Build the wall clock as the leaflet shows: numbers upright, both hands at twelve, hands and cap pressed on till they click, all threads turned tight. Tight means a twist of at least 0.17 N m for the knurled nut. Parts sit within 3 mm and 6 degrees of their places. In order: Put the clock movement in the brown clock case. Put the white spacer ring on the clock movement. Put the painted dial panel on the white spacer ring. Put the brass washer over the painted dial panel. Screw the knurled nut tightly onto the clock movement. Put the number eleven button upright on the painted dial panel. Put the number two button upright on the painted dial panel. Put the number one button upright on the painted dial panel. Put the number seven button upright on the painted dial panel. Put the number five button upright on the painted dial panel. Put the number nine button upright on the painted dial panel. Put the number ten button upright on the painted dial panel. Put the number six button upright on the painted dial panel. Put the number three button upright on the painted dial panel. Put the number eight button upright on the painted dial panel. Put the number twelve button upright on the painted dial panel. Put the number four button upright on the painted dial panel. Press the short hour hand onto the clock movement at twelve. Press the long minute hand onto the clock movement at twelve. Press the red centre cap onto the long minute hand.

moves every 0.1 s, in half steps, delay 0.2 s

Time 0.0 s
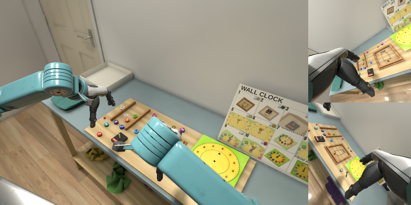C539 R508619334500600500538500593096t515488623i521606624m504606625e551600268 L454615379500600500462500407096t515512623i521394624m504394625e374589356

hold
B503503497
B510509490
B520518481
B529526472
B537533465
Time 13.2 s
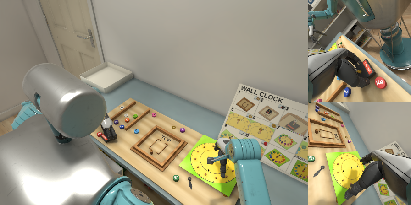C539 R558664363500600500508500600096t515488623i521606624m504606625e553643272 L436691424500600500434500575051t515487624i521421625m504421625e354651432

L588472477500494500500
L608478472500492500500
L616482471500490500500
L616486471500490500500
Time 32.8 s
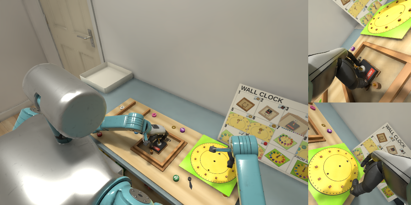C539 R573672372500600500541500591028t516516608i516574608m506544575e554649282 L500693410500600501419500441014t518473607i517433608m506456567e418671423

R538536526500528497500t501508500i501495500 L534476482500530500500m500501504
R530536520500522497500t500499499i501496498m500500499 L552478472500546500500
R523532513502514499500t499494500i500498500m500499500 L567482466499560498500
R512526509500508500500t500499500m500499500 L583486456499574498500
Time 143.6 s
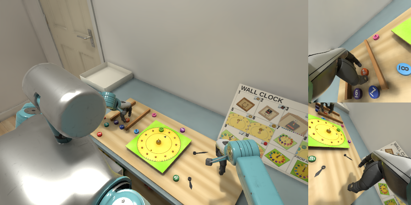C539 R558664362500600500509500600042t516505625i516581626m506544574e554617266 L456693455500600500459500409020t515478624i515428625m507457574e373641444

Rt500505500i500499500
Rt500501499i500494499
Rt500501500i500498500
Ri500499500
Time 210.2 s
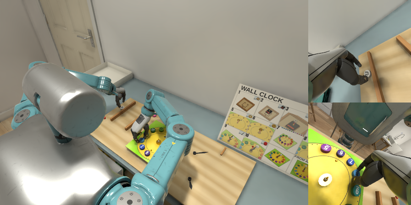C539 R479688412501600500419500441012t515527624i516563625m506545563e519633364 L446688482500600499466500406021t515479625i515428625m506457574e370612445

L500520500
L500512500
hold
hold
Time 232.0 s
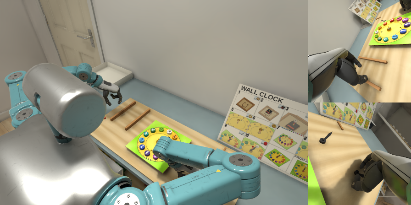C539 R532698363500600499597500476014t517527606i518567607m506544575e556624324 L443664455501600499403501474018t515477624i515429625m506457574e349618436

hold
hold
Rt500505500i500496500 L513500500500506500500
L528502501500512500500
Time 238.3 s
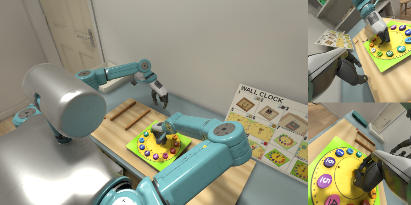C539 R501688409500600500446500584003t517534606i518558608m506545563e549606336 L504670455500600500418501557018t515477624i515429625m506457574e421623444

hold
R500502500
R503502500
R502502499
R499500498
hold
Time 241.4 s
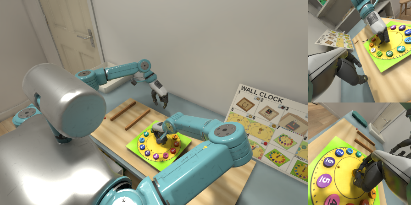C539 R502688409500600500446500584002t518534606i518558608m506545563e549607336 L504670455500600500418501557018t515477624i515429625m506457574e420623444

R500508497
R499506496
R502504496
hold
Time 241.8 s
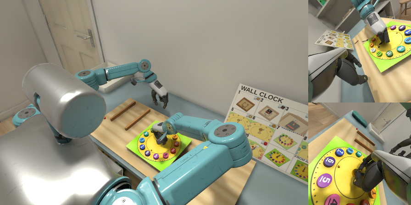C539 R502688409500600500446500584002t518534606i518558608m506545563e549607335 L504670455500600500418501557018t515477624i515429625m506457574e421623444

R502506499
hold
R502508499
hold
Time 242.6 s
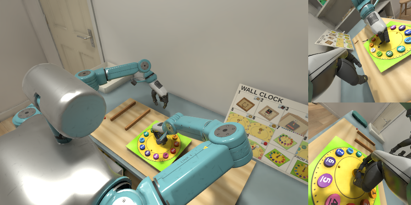C539 R501688409500600500446500584002t517534606i518558608m506545563e549607335 L504670455500600500418501557018t515477624i515429625m506457574e421623444

R500508497
hold
R499508498
R495506496
hold
R493504498
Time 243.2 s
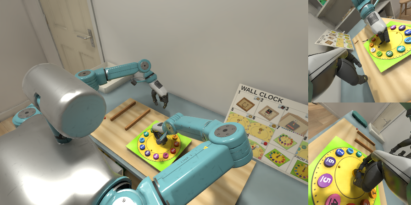C539 R501688409500600500446500584002t517534606i518558608m506545563e549607335 L504670455500600500418501557018t515477624i515429625m506457574e421623444

R494502499
R497502500
R500504500
R500506500
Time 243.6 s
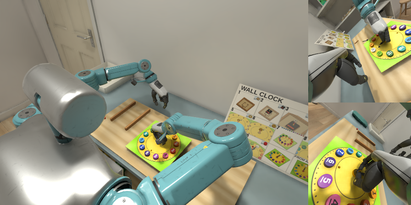C539 R501688409500600500446500584002t517534606i518558608m506545563e549606336 L504670455500600500418501557018t515477624i515429625m506457574e421623444

hold
hold
R497506502
R495504504
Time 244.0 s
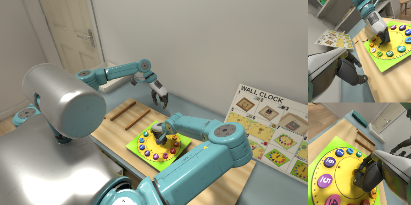C539 R501688409500600500446500584002t517534606i518558608m506545563e549607336 L504670455500600500418501557018t515477624i515429625m506457574e421623444

Rt502507497
R498500504
R498500501
R500504500
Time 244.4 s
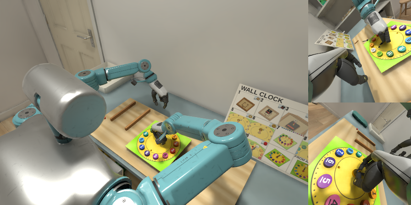C539 R501688409500600500446500584002t517534606i518558608m506545563e549607336 L504670455500600500418501557018t515477624i515429625m506457574e421623444

hold
R499506498
R499508498
R500506500
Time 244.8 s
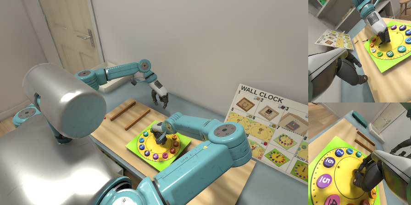C539 R501688409500600500446500584002t518534606i518558608m506545563e549607336 L504670455500600500418501557018t515477624i515429625m506457574e421623444

R501504502
R503504500
R503502500
R504500499
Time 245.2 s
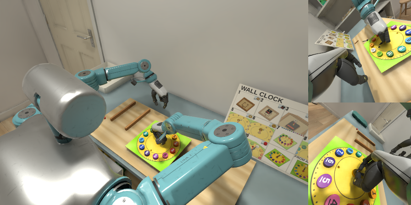C539 R501688409500600500446500584003t518534606i518558608m506545563e549607336 L504670455500600500418501557018t515477624i515429625m506457574e421623444

R504502499
R503502498
R502500496
hold
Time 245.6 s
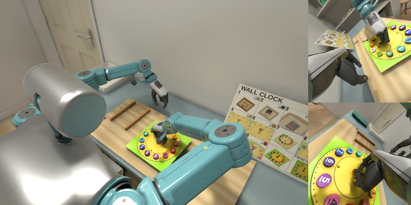C539 R501688409500600500446500584003t518534606i518558608m506545563e549607335 L504670455500600500418501557018t515477624i515429625m506457574e421623444

R502504499
R500506500
R500508500
hold
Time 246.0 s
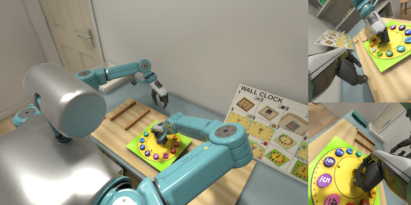C539 R502688409500600500446500584002t518534606i518558608m506545563e549607335 L504670455500600500418501557018t515477624i515429625m506457574e421623444

R499508498
R499504496
R496504495
R498504497
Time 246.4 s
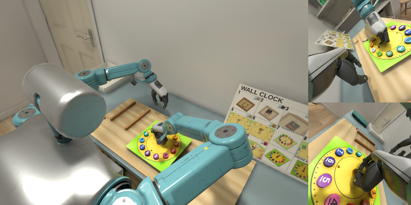C539 R502688409500600500446500584002t518534606i518558608m506545563e549607335 L504670455500600500418501557018t515477624i515429625m506457574e421623444

R495502496
R495502496
R495500496
R494498499
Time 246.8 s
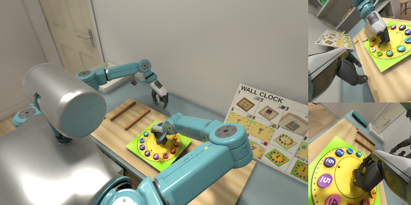C539 R501688409500600500446500584002t518534606i518558608m506545563e549607335 L504670455500600500418501557018t515477624i515429625m506457574e421623444

R496502501
R497504500
R497506500
R498508501
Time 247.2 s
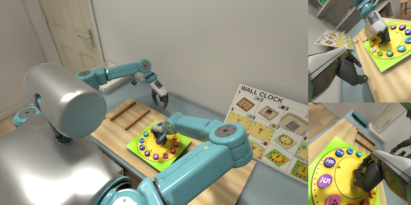C539 R501688409500600500446500584002t517534606i518558608m506545563e549607335 L504670455500600500418501557018t515477624i515429625m506457574e421623444

hold
R497506500
R494504502
hold
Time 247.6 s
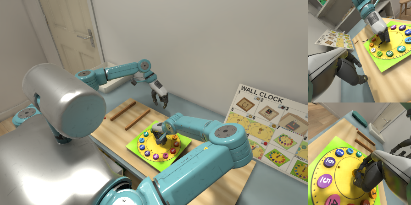C539 R501688409500600500446500584002t518534606i518558608m506545563e549607335 L504670455500600500418501557018t515477624i515429625m506457574e421623444

R497502502
R498500501
R498502501
R497504500
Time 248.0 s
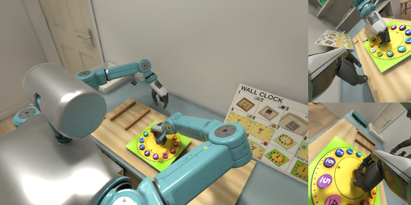C539 R501688409500600500446500584002t518534606i518558608m506545563e549607336 L504670455500600500418501557018t515477624i515429625m506457574e421623444

hold
R500506500
hold
R497504500
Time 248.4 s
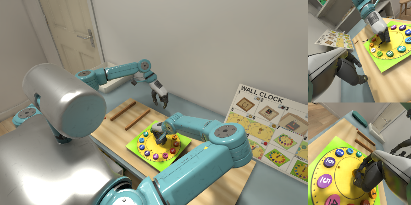C539 R501688409500600500446500584002t518534606i518558608m506545563e549607336 L504670455500600500418501557018t515477624i515429625m506457574e421623444

R498502501
R500502500
R500500500
hold
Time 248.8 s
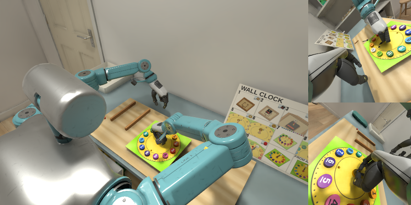C539 R501688409500600500446500584002t518534606i518558608m506545563e549607335 L504670455500600500418501557018t515477624i515429625m506457574e421623444

R498502501
R498504501
R500506500
Ri502491495
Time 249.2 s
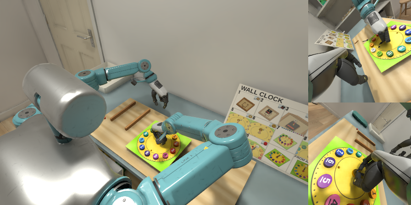C539 R501688409500600500446500584003t518534606i518558608m506545563e549607335 L504670455500600500418501557018t515477624i515429625m506457574e421623444

hold
R501504502
R500502500
hold
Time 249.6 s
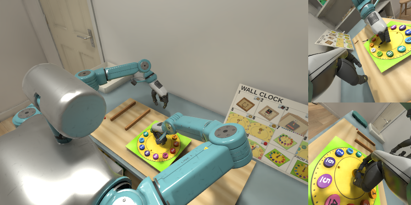C539 R501688409500600500446500584003t518534606i519558608m506545563e549607335 L504670455500600500418501557018t515477624i515429625m506457574e421623444

R500500500
hold
R499500498
R499498498
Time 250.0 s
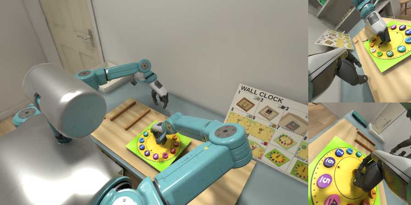C539 R501688409500600500446500584003t518534606i519558608m506545563e549607335 L504670455500600500418501557018t515477624i515429625m506457574e421623444

R500500500
R500502500
R500506500
R500508500
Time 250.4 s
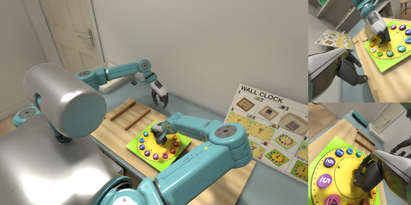C539 R501688409500600500446500584002t518534606i519558608m506545563e549607335 L504670455500600500418501557018t515477624i515429625m506457574e421623444

hold
R500508497
R499504498
hold
hold
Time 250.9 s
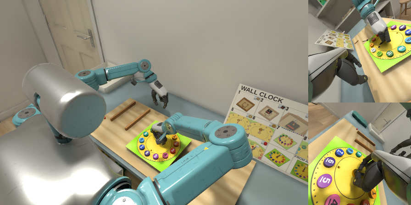C539 R501688409500600500446500584002t518534606i519558608m506545563e549608335 L504670455500600500418501557018t515477624i515429625m506457574e421623444

R499500498
hold
hold
R497500500
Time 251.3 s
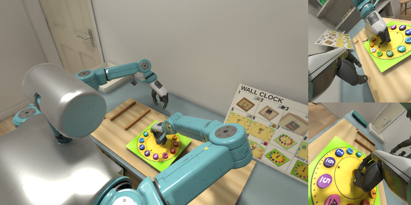C539 R501688409500600500446500584002t518534606i519558608m506545563e549608335 L504670455500600500418501557018t515477624i515429625m506457574e421623444

hold
R498502501
R497504500
R499506498
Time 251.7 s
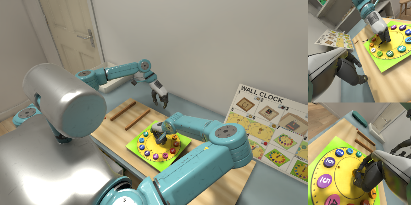C539 R501688409500600500446500584002t518534606i519558608m506545563e549608335 L504670455500600500418501557018t515477624i515429625m506457574e421623444

hold
R499508498
R500508500
hold
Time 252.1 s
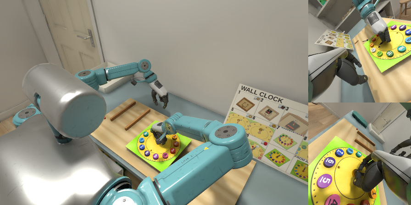C539 R501688409500600500446500584002t518534606i519558608m506545563e549608335 L504670455500600500418501557018t515477624i515429625m506457574e421623444

R500504500
hold
R500502500
R500500500
R501502502
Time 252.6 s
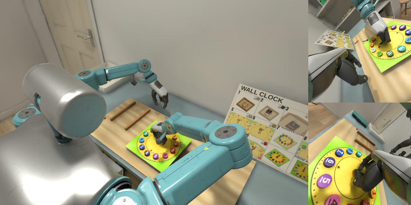C539 R501688409500600500446500584003t518534606i519558608m506545563e549608335 L504670455500600500418501557018t515477624i515429625m506457574e421623444

R503500500
R502498499
R501500502
R501504502
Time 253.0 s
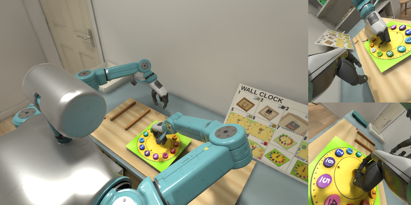C539 R501688409500600500446500584003t518534606i519558608m506545563e549608335 L504670455500600500418501557018t515477624i515429625m506457574e421623444

R500506500
R502508499
hold
R500506500
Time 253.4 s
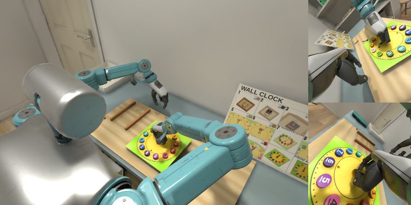C539 R501688409500600500446500584003t518534606i519558608m506545563e549608335 L504670455500600500418501557018t515477624i515429625m506457574e421623444

R502504499
R502504496
hold
R500500497
hold
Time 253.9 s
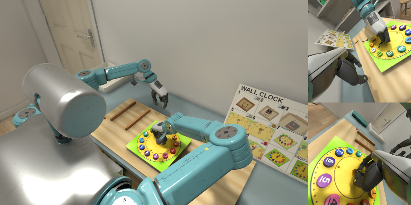C539 R501688409500600500446500584003t518534606i519558608m506545563e550608335 L504670455500600500418501557018t515477624i515429625m506457574e421623444

R498502497
R498500497
hold
R499504498
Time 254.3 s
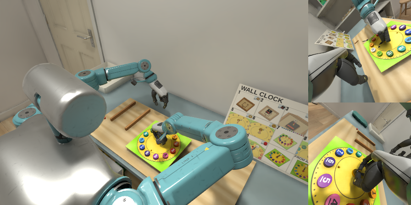C539 R501688409500600500446500584002t518534606i519558608m506545563e550608335 L504670455500600500418501557018t515477624i515429625m506457574e421623444

R500506500
R500506500t501506498
hold
hold
R499508498
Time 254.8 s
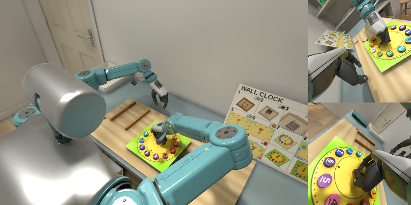C539 R501688409500600500446500584002t518534606i519558608m506545563e550608335 L504670455500600500418501557018t515477624i515429625m506457574e421623444

hold
R502506499
R502504499
hold
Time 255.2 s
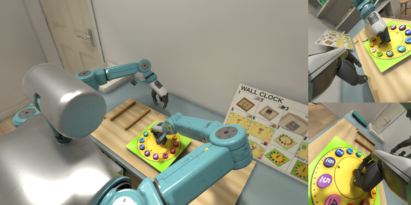C539 R501688409500600500446500584003t518533606i519557608m506545563e550608335 L504670455500600500418501557018t515477624i515429625m506457574e421623444

R500502497
hold
hold
R498500497
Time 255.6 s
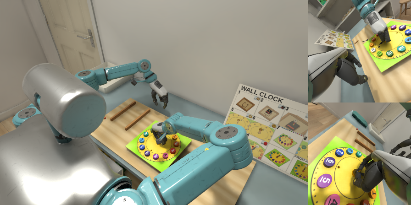C539 R501688409500600500446500584003t518533607i519557608m506545563e550608335 L504670455500600500418501557018t515477624i515429625m506457574e421623444

R497500500
R497504500
R500506497
R500508497
R500510497t502507497i501492495
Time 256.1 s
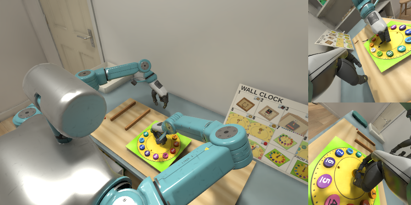C539 R501688409500600500446500584003t518533607i519557608m506545563e550608335 L504670455500600500418501557018t515477624i515429625m506457574e421623444

R502510499
hold
R500508500
R500506500
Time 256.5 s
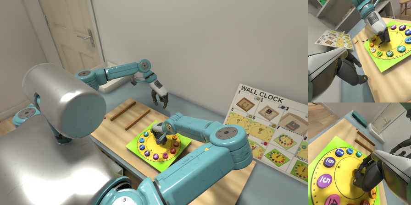C539 R501688409500600500446500584003t518533606i518557607m506545563e550608335 L504670455500600500418501557018t515477624i515429625m506457574e421623444

R502504499
R502506499
hold
R502508499
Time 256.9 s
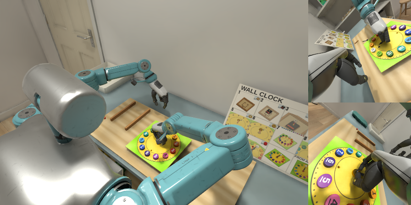C539 R501688409500600500446500584003t518533606i518557607m506545563e550608335 L504670455500600500418501557018t515477624i515429625m506457574e421623444

hold
R501506502
R504506502
R504506499
R503502498
R503502498
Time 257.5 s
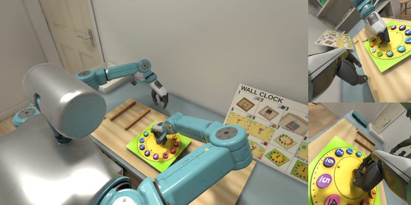C539 R501688409500600500446500584003t519533606i518557607m506545563e550609335 L504670455500600500418501557018t515477624i515429625m506457574e421623444

hold
R504502495
R501502494
R500504497
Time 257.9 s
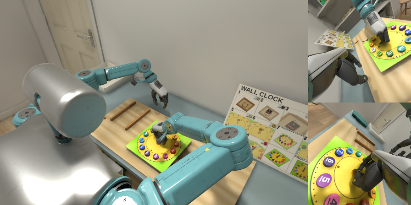C539 R502688409500600500446500584003t519533607i518557607m506545563e550609335 L504670455500600500418501557018t515477624i515429625m506457574e421623444

R503506498
R502508499
hold
R502510499
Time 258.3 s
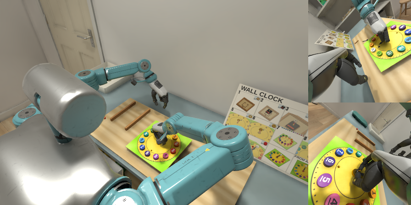C539 R502688409500600500446500584002t519534606i518558608m506545563e550609334 L504670455500600500418501557018t515477624i515429625m506457574e421623444

hold
hold
R499508496
R500506497
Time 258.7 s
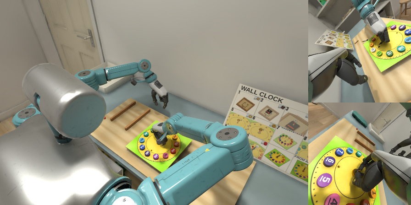C539 R502688409500600500446500584003t519533606i518558607m506545563e550609334 L504670455500600500418501557018t515477624i515429625m506457574e421623444

hold
R500508497
hold
R500510500
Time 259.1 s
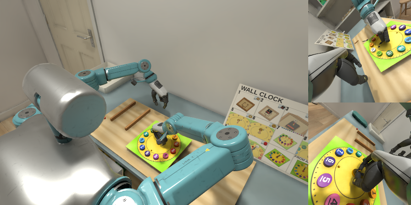C539 R502688409500600500446500584003t519534606i518558607m506545563e550609334 L504670455500600500418501557018t515477624i515429625m506457574e421623444

R499508498
R498506497
hold
hold
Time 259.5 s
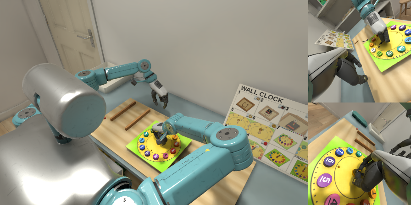C539 R501688409500600500446500584003t519533606i518558607m506545563e550609335 L504670455500600500418501557018t515477624i515429625m506457574e421623444

R500506497
R502508499t500507497
hold
R499506498
R494504499
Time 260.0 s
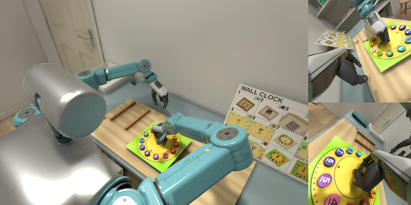C539 R501688409500600500446500584003t519533606i518558607m506545563e550609335 L504670455500600500418501557018t515477624i515429625m506457574e421623444

hold
R493504501
R496502501
R497504500
